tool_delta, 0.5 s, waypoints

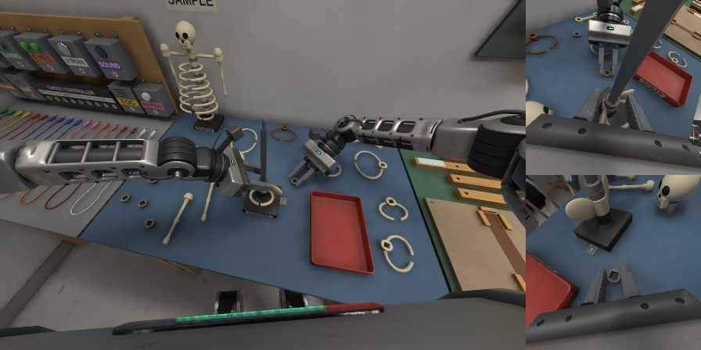R 105 453 328, -66 64 -38, -50 0 87, 25. L -1 367 268, 73 64 25, 32 0 -95, 45. Base. Head -4 53. Camera 471, 0 80 60, 100 0 0

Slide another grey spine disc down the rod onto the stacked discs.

R578500455496500503475 L496481448504500497500 B500500500 E500500
